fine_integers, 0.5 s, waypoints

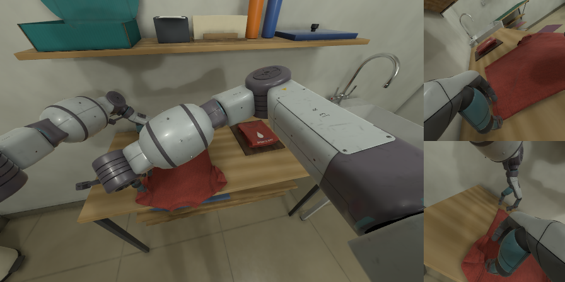R 593 157 83, 0 0 -100, 100 -6 0, 50, tips 21 23 153, 30 93 154, 6 93 155. L 891 140 58, 0 1 -100, 2 100 1, 39, tips 22 -28 153, 30 -88 154, 6 -87 154. Base. Camera 217 -22 593, 71 -20 -68, -27 -96 0
59278,15674,8345,-22899,-21470,-47,4976,2127,2298,15314,2959,9291,15447,581,9336,15479,89097,14034,5752,277,31369,110,3865,2150,-2846,15305,2958,-8755,15438,603,-8747,15443,0,0,0

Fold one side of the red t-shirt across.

58370,16992,7924,-22830,-21456,62,4975,2142,2270,15316,2955,9323,15514,585,9343,15474,89161,13988,5609,1181,31329,76,3804,2153,-2890,15306,2959,-8709,15458,597,-8786,15449,23,0,-1
